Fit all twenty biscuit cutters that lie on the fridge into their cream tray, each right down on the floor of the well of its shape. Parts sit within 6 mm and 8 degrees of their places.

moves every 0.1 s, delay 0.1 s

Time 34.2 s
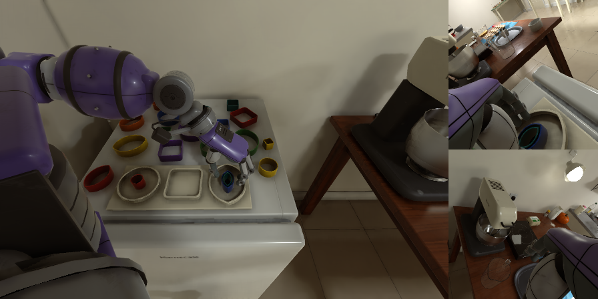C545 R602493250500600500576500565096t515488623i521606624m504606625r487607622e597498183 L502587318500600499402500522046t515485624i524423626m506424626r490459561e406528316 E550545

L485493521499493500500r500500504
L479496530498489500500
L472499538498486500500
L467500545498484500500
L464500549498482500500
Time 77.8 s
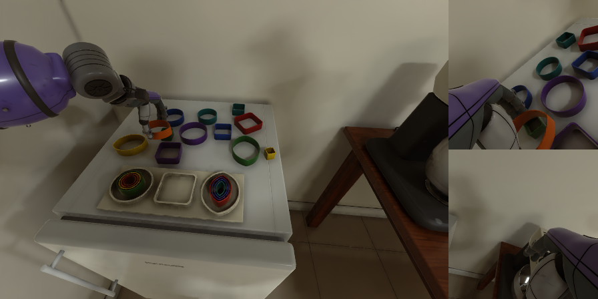C545 R585493290500600500544500590096t515488623i521606624m504606625r487607622e608498227 L455581352499600501467500405056t515489624i524418625m507418626r490458556e386529285 E526545

L539500463499536499500
L540500463499537499500
L541501462499537499500
L540501462499536500500
Re500500499 L540501462499536500500e515503522
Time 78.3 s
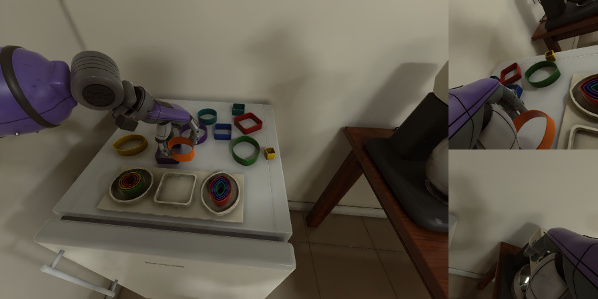C545 R585493290500600500544500590096t515488623i521606624m504606625r487607622e608498227 L476581332500600501416500445056t515489624i524418625m507418626r490457556e389531289 E526545

L539501463499536500500
L536500466500533499500
L531503470499529499500
L523504478499522500500
L516505485499515500500
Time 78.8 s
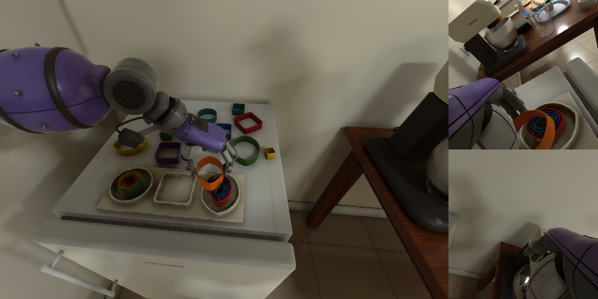C545 R585493290500600500544500590096t515488623i521606624m504606625r487607622e608497227 L494581314500600501400500501056t515489624i524418625m507418626r490457556e399533301 E526545

L508503493
L503501498500502500500
hold
hold
L500503500501501499500
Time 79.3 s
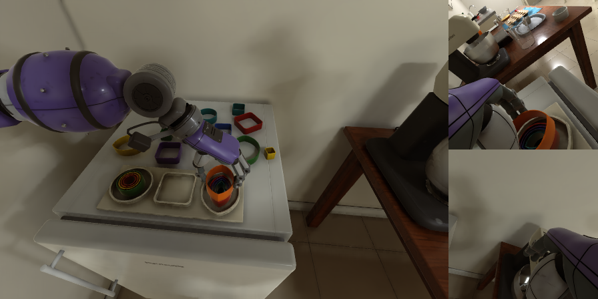C545 R585493290500600500544500590096t515488623i521606624m504606625r487607622e608497227 L497582312500600500401500511056t515489624i524418625m507418626r490457556e401533303 E526545

L500507500503502499500
L500511500
L500514500
L500515500
L500515500
